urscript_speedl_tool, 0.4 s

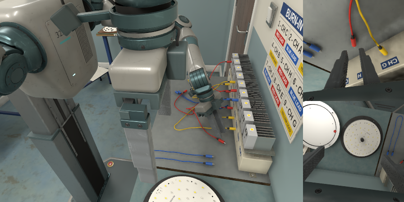R -13 247 214, 0 100 0, 21 0 98, 128. L 240 660 574, 34 87 -35, 71 0 70, 25. Base. Camera 720, -6 62 78, 100 9 0

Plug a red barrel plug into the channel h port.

speedl(in_tool([0.000, 0.001, 0.000, 0.00, 0.00, 0.00]), a=5) # right
rq_move(0) # right
speedl(in_tool([0.002, 0.001, 0.001, 0.00, 0.00, 0.00]), a=5) # left
rq_move(205) # left
set_base([0.000, 0.000, 0.000])
